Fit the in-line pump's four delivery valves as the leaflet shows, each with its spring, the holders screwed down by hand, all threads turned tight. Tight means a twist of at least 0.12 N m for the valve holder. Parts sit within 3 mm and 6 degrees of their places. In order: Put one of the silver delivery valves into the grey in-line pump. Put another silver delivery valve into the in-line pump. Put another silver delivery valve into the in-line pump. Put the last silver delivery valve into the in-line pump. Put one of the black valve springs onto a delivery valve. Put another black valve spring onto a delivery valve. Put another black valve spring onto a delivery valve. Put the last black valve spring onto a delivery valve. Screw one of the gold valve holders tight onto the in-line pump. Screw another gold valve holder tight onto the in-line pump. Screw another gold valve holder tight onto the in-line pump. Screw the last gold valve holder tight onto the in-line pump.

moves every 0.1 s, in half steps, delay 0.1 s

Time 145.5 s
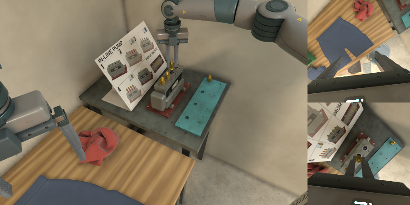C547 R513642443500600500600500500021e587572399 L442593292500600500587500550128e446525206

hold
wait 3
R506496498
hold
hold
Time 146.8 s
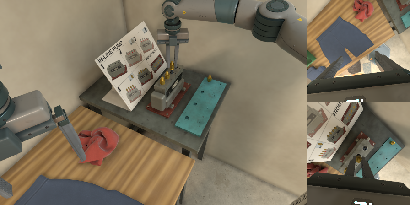C547 R513643443500600500600500500021e587573400 L442593292500600500587500550128e446525206

R504524499
R504520499
R504512499
R503508498
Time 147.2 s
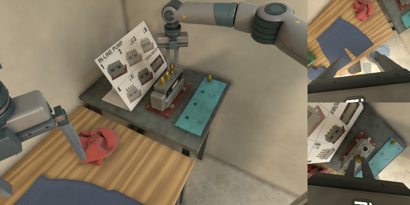C547 R513647443500600500600500500021e587575400 L442593292500600500587500550128e446525206

hold
hold
R503500498498546501500
R503500498498594501500e492494493
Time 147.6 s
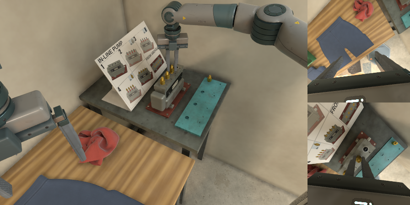C547 R513648443500600500600500499021e587575400 L442593292500600500587500550128e446525206

R503500498500630500500
R504500499500644500500
R504500499500650500500
R506500498500652500500
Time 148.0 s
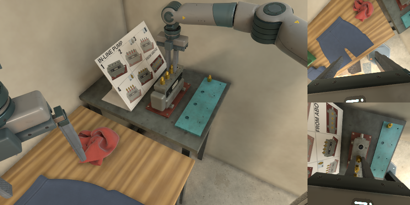C547 R513648443500600500577500437021e586573399 L442593292500600500587500550128e446525206

R506500498501652502500
R506500498500652500500
R505500496500652500500
R505500496500652500500
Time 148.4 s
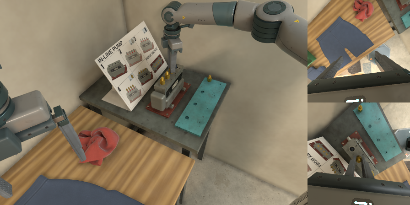C547 R513648443500600500505500400021e586572399 L442593292500600500587500550128e446525206

R505500496500652500500
R505500496500652500500
R505500496500652500500
R505500496500652500500e490490493
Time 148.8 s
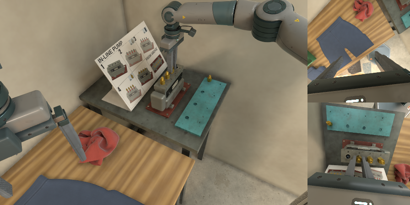C547 R513648443500600500429500429021e586571399 L442593292500600500587500550128e446525206

R505500496500652500500
R505500496500652500500
R505500496500654500500
R505500496500656500500
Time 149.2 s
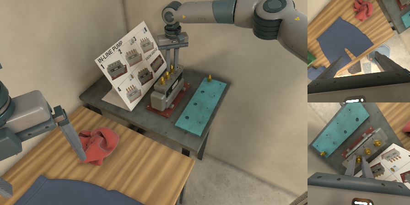C547 R513648443500600500400500494021e586569398 L442593292500600500587500550128e446525206

R505500496500658500500
R505500496500660500500
R505500496500660500500
R505500496500660500500
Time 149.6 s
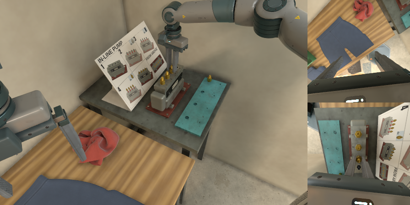C547 R513648443500600500439500579021e585567398 L442593292500600500587500550128e446525206

R505498496500644500500
R503498498500602500500
R503500498500556500510
hold
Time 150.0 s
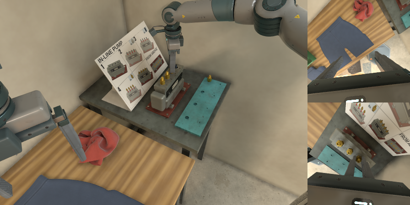C547 R513648443500600500502500600021e585566397 L442593292500600500587500550128e446525206

R503498498
hold
hold
hold
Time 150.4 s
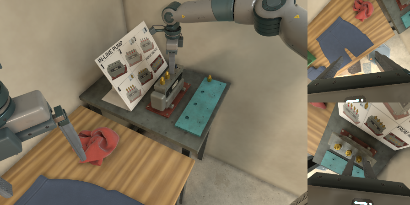C547 R513648443500600500512500599031e584565397 L442593292500600500587500550128e446525206

R503498498500452500500
R503498498500402500500
R504498499500364500500
R504498499500350500500e496516501
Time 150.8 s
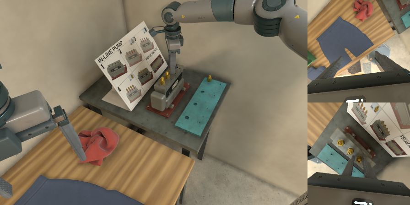C547 R513648443500600500472500596031e585567398 L442593292500600500587500550128e446525206

R504498499500344500500
R504500499500342500500
R504498499500342500500
R504498499500342500500
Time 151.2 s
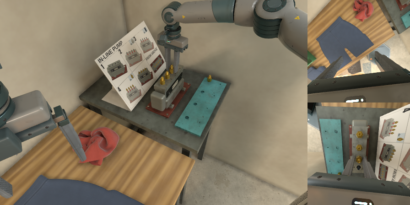C547 R513648443500600500409500542031e585568398 L442593292500600500587500550128e446525206

R503498500500340500500
R503498500500340500500
R503498498500340500500
R503500498500342500500
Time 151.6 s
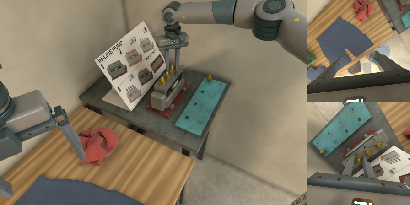C547 R513648443500600500405500468031e586570398 L442593292500600500587500550128e446525206

R503498498500344500500
R503498498498346501500
R503498498500346500500e493508498
R503498498500348500500
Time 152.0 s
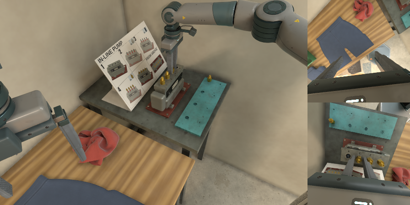C547 R513648443500600500472500404031e586572399 L442593292500600500587500550128e446525206

R503498498500348500500
R504498499500348500500
R504498499500348500500
R503498498498348501500
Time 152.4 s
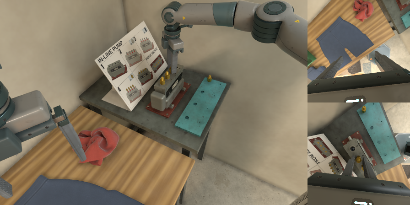C547 R513648443500600500553500415031e587573399 L442593292500600500587500550128e446525206

R503498498500348500500
R503498498500350500500
R504498499500350500500
R504498499500348500500
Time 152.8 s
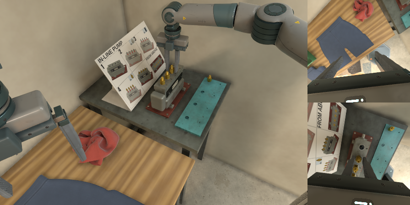C547 R513648443500600500598500481031e587575400 L442593292500600500587500550128e446525206

R504498499500370500500
R504500499500412500500
R503498498500454500469
R503498498
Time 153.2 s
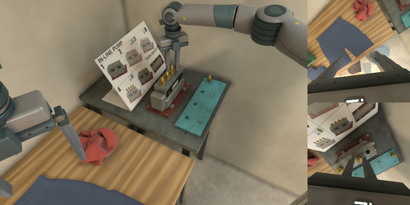C547 R513648443500600500593500537022e587576400 L442593292500600500587500550128e446525206

hold
hold
hold
hold
R504498499500546500500
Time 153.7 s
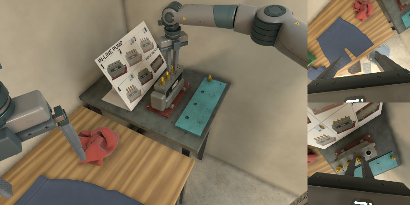C547 R513648443500600500592500540021e587576400 L442593292500600500587500550128e446525206

R504498499500594500500
R504498499500630500500e488494494
R504498499500644500500
R504498499500648500500
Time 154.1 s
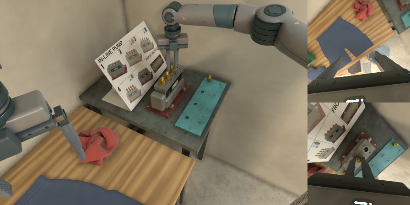C547 R513648443500600500599500483021e587575400 L442593292500600500587500550128e446525206

R504498499500650500500
R504498499500652500500
R504498499500652500500
R504498499500652500500
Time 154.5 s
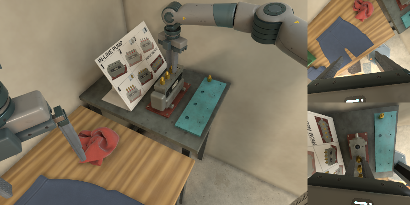C547 R513648443500600500554500416021e587574399 L442593292500600500587500550128e446525206

R506498498500652500500
R506498498500652500500e488492494
R506498498500652500500
R506498498500652500500
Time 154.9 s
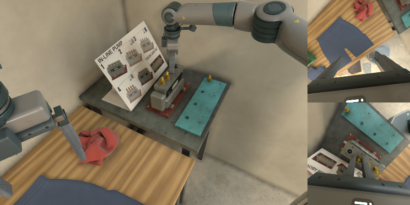C547 R513648443500600500474500403021e586572399 L442593292500600500587500550128e446525206

R506498498500652500500
R505498496500652500500
R505498496500654500500
R505498496500656500500
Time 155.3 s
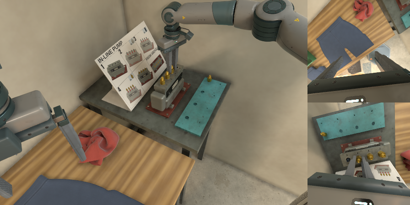C547 R513648443500600500411500454021e586571399 L442593292500600500587500550128e446525206

R505498496500658500500
R505498496500658500500
R505498496500660500500e486490491
R505498496500660500500
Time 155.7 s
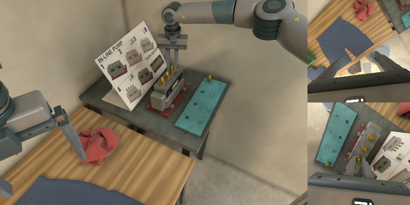C547 R513649443500600500408500538021e585569398 L442593292500600500587500550128e446525206

R505498496500660500500
R505498496500658500500
R503498498500658500500
R503498498500640500500
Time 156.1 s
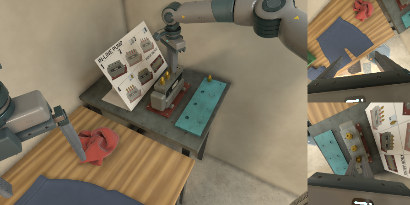C547 R513649443500600500470500595021e585567397 L442593292500600500587500550128e446525206

R503498498500596500500
R503498498500552500510
hold
hold
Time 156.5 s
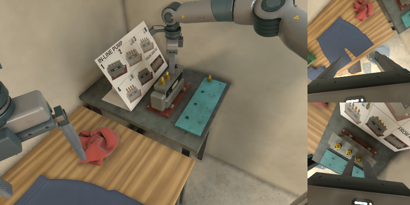C547 R513649443500600500511500599031e584566397 L442593292500600500587500550128e446525206

hold
hold
hold
R504498499500452500500
R504498499500404500500
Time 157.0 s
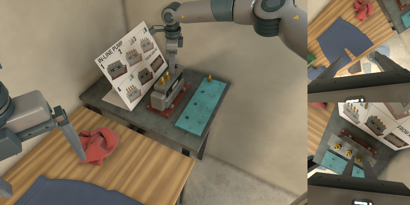C547 R513649443500600500511500599031e584566397 L442593292500600500587500550128e446525206

R504498499500364500500
R503498498501350502500
R503498498501344502500
R503498498500342500500
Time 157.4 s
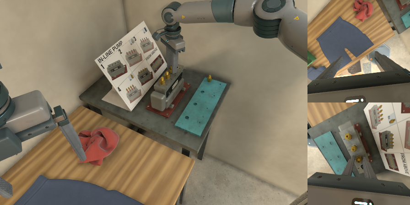C547 R513649443500600500436500577031e585568398 L442593292500600500587500550128e446525206

R504498499500340500500
R504498499500340500500
R504498499500340500500e494514499
R503498498500342500500
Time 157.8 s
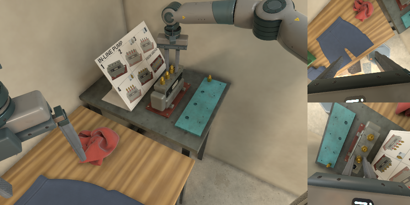C547 R513648443500600500400500500031e586570399 L442593292500600500587500550128e446525206

R503498498500344500500
R503498498500346500500
R503498500501348502500
R502498499500348500500
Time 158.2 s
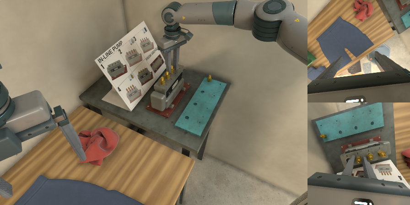C547 R513649443500600500427500432031e586571399 L442593292500600500587500550128e446525206

R503498498500348500500
R503498498500348500500
R503500498500348500500
R504498499500348500500
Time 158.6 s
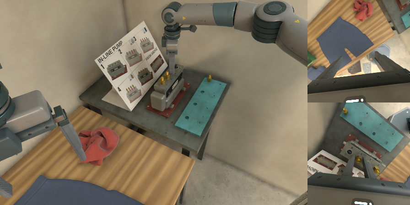C547 R513648443500600500501500400031e587573399 L442593292500600500587500550128e446525206

R504498499500348500500
R504498499500348500500e490506497
R503498498500350500500
R503498498500350500500
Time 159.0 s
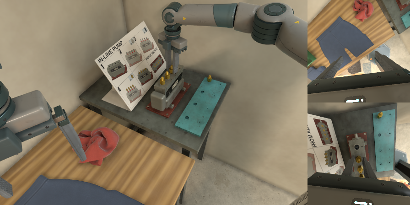C547 R513649443500600500581500442031e587574400 L442593292500600500587500550128e446525206

R503498498500348500500
R504498499500348500500
R504498499500366500500
R504498499500408500500
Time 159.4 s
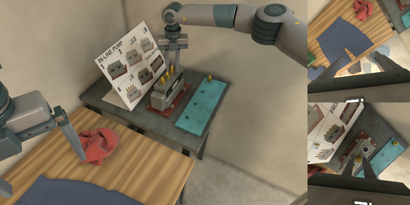C547 R513648443500600500598500519031e587575400 L442593292500600500587500550128e446525206

R503498498500452500469
R503498498500480500500
R504498499
hold
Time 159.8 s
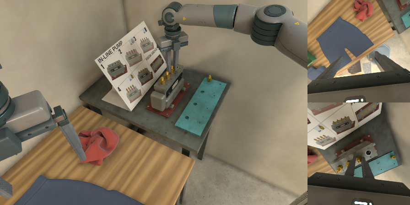C547 R513649443500600500592500539021e587576400 L442593292500600500587500550128e446525206

hold
hold
R504498499500546500500
R504498499500592500500
R504498499500630500500
